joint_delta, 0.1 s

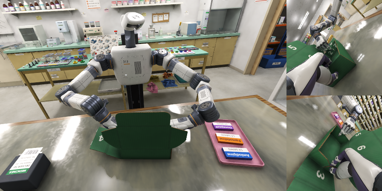R joints 69 35 -63 86 84 -66 -39, 617 -95 56, 22 -3 -98, 18 98 1, 0, tips 17 39 124, 22 51 126, 7 45 62, -10 42 56, -22 41 51. L joints 67 36 -62 65 124 -71 -91, 630 132 46, 20 -39 -90, 22 91 -35, 0, tips 15 -39 122, 16 -59 125, 6 -48 63, -10 -43 56, -22 -42 51. Torso joints 573. Base. Camera 1041 -15 569, -84 7 -53, 12 99 -5

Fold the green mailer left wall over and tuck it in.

R500501500502501499501500t501514495i498484493m500499501r500500500l501499501 L490473490447494492476500t501493498i502511496m500502500r500500500l500500500 T499 B500500500
